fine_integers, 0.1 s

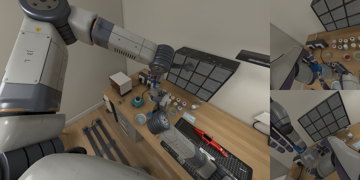R 525 41 311, 72 62 -32, 67 -75 4, 47, tips 17 11 125, 20 74 126, 3 74 126, -13 72 121, -27 66 109. L 526 44 382, 0 0 -100, -99 -16 0, 20, tips 18 -29 124, 19 -64 125, 4 -65 124, -12 -61 122, -27 -62 109. Base. Head 20 45. Camera 126 28 717, 66 24 -71, 34 -94 0
52520,4079,31125,-21206,-8465,-15448,4740,1678,1146,12459,2033,7392,12627,339,7380,12624,-1299,7245,12135,-2737,6565,10920,52615,4363,38168,23876,-20415,3,1991,1833,-2924,12435,1949,-6372,12492,443,-6460,12384,-1239,-6052,12168,-2741,-6249,10928,0,0,0,3490,7875

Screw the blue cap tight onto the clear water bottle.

52619,3995,31225,-20751,-9027,-15140,3275,1859,5189,11341,2017,4914,11972,420,5904,12182,-1260,6896,12060,-2734,6556,10919,52486,4423,37968,20389,-23899,3,483,1909,-5980,11207,1946,-4429,11776,499,-5480,11976,-1240,-6114,12169,-2736,-6246,10930,4,4,1,3490,7875
